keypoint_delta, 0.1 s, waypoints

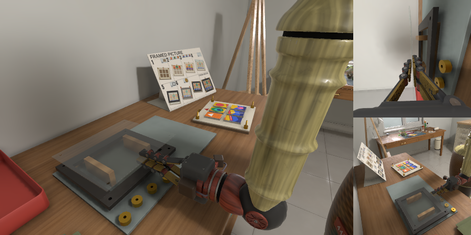R -82 298 378, -84 3 55, 3 100 -2, 2. Base. Camera 1218, -1 44 90, 100 1 0

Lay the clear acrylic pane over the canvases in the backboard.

R597464583501502502500493503 B500500500
